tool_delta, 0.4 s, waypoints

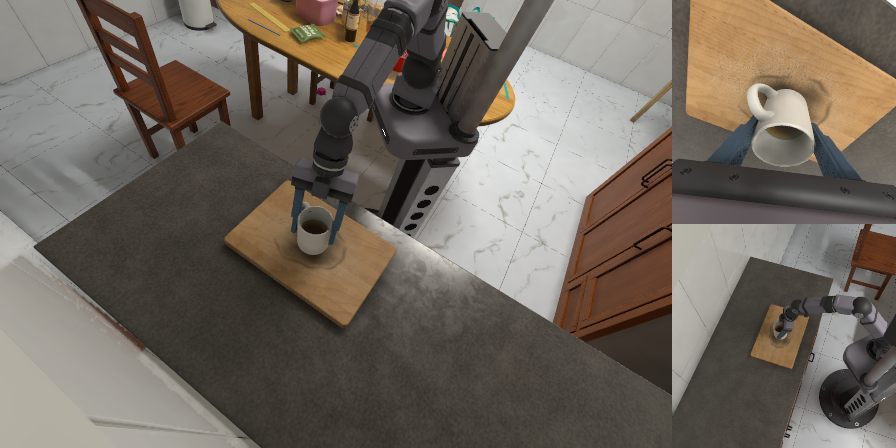R 28 642 406, -10 94 -32, 96 1 -27, 79. Camera 1532, 10 83 56, 99 -12 0

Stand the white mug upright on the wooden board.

R501501501499499500484
